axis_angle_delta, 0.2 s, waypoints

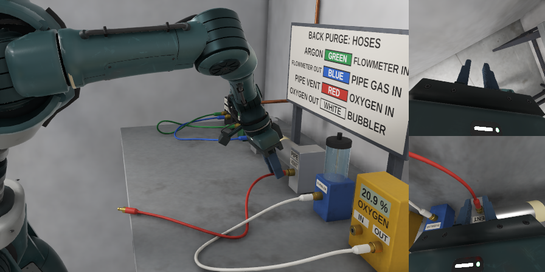R 607 -51 910, 40 -6 -91, 14 99 -1, 26. L 4 714 1006, 32 27 -91, 65 -76 0, 28. Base. Camera 106 -811 1288, 36 88 -31, 93 -38 0

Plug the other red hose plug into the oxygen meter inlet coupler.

right position: 0.0 0.0 0.0; rotation: 0.19 0.97 -0.12 0.4; gripper: 2.9
left position: 0.0 0.0 0.0; rotation: -0.22 -0.88 -0.43 0.5
base: 0.0 0.0 0.0
